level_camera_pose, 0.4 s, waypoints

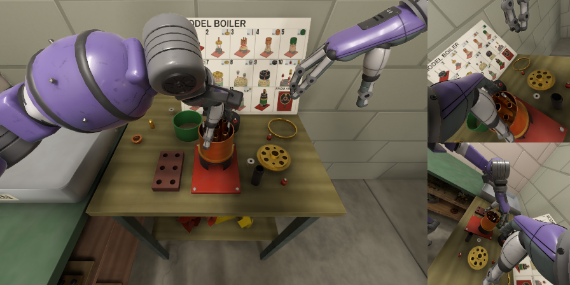R 216 187 286, 0 100 0, -97 0 26, 96, tips 15 -12 123, 21 106 124, 4 106 125, -13 107 122. L 8 287 303, -1 100 -2, -42 -2 -91, 94, tips 15 8 124, 24 -101 126, 6 -101 126, -10 -41 62. Base. Head 0 48. Camera 411, 0 74 67, 100 0 0
R554547321500600500403500526096t500500500i500500500m500500500r500500500 L502572326499600498458498409094t500500500i500500500m500500500r500500500 B500500500 E500500

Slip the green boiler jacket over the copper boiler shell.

L500565328499600498451498413096t500502499i500497499m500496500r500501504
